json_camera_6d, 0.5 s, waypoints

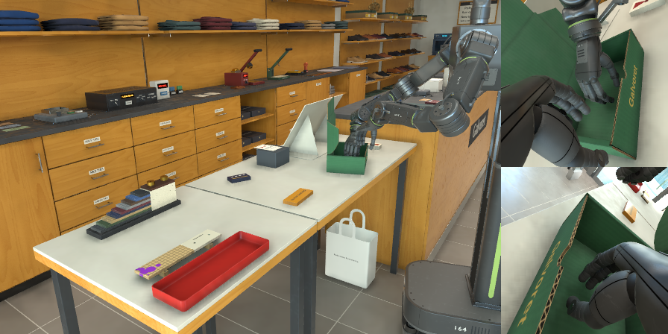R 480 -41 1834, 4 96 29, -50 27 -82, 24, tips 18 30 102, 18 67 105, 4 66 106, -11 68 102, -23 69 91. L 486 -92 1677, -1 92 39, 38 37 -85, 45, tips 12 -11 104, 18 -68 105, 4 -68 105, -11 -68 102, -23 -70 92. Base. Camera 1372, -3 -95 -31
{"right": {"position": [0.480, -0.041, 1.834], "rotation": [0.864, 0.112, -0.491, -0.502, 0.268, -0.823], "gripper": 0.024, "thumb": [0.018, 0.030, 0.102], "index": [0.018, 0.067, 0.105], "middle": [0.004, 0.066, 0.106], "ring": [-0.011, 0.068, 0.102], "little": [-0.023, 0.069, 0.091]}, "left": {"position": [0.486, -0.092, 1.677], "rotation": [0.926, -0.143, 0.349, 0.377, 0.366, -0.851], "gripper": 0.045, "thumb": [0.012, -0.011, 0.104], "index": [0.018, -0.068, 0.105], "middle": [0.004, -0.068, 0.105], "ring": [-0.011, -0.068, 0.102], "little": [-0.023, -0.070, 0.092]}, "base": [0.000, 0.000, 0.000]}

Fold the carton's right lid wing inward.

{"right": {"position": [0.483, -0.133, 1.876], "rotation": [0.796, 0.170, -0.581, -0.605, 0.205, -0.769], "gripper": 0.043, "thumb": [0.013, 0.012, 0.105], "index": [0.018, 0.067, 0.105], "middle": [0.004, 0.068, 0.105], "ring": [-0.011, 0.068, 0.103], "little": [-0.023, 0.069, 0.091]}, "left": {"position": [0.475, -0.096, 1.737], "rotation": [0.987, -0.075, 0.139, 0.157, 0.359, -0.920], "gripper": 0.045, "thumb": [0.012, -0.011, 0.104], "index": [0.018, -0.068, 0.105], "middle": [0.003, -0.068, 0.105], "ring": [-0.010, -0.069, 0.102], "little": [-0.023, -0.070, 0.092]}, "base": [0.000, 0.000, 0.000]}
